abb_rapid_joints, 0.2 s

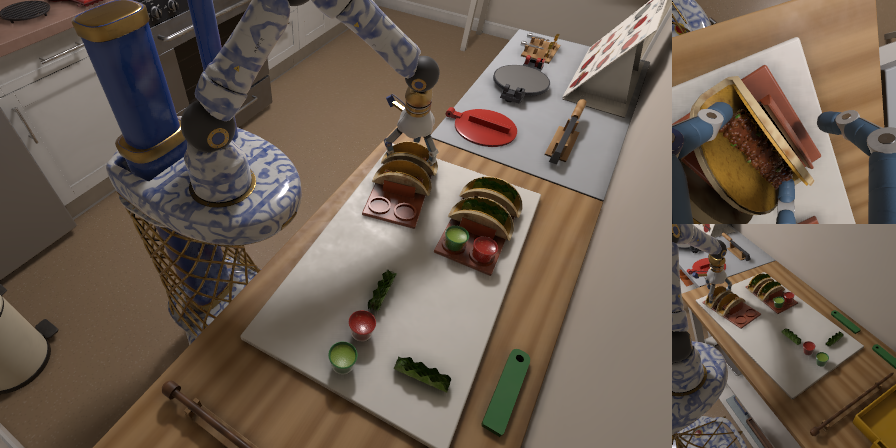R joints -67 35 -30 102 38 47 -26, 384 378 58, -4 20 -98, 73 67 11, 89, tips 0 -59 146, 36 21 146, -47 30 147. Torso joints 529. Base. Camera 715 -507 785, -36 56 -74, 84 55 1
MoveAbsJ [-67.1,34.6,-30.1,101.8,37.7,47.3,-26.4], vmax, fine, tool0;
g_MoveTo 88.5;
Set_thumb [0.0,-59.2,146.4];
Set_index [36.2,21.3,146.0];
Set_middle [-46.8,30.1,146.9];
Set_torso [528.6];
Set_base [0.0,0.0,0.0];

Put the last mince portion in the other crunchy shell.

MoveAbsJ [-67.4,34.7,-30.2,101.3,37.5,47.6,-25.9], vmax, fine, tool0;
g_MoveTo 93.5;
Set_thumb [0.0,-61.7,146.4];
Set_index [38.4,22.5,146.0];
Set_middle [-48.8,31.1,146.9];
Set_base [-0.1,0.1,0.0];
